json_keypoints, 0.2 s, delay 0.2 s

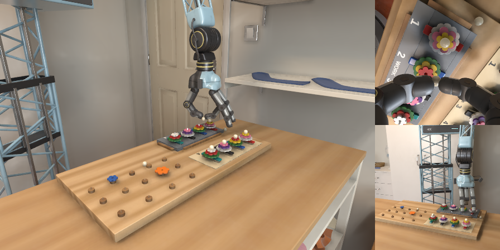R 685 115 94, 0 0 -100, 100 -4 0, 5, tips 0 -17 158, 30 101 174, 0 11 160, -30 100 174. Camera 895 -757 373, -28 90 -32, 95 30 -1
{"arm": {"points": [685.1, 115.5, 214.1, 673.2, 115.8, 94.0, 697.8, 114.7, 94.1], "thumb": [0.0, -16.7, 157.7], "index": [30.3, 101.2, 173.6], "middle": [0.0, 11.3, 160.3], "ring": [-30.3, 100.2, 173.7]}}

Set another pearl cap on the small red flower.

{"arm": {"points": [668.9, 109.5, 205.7, 658.8, 111.2, 85.8, 678.3, 107.0, 85.7], "thumb": [0.0, -14.2, 156.3], "index": [30.3, 101.9, 173.1], "middle": [0.0, 7.9, 157.9], "ring": [-30.3, 100.4, 173.7]}}
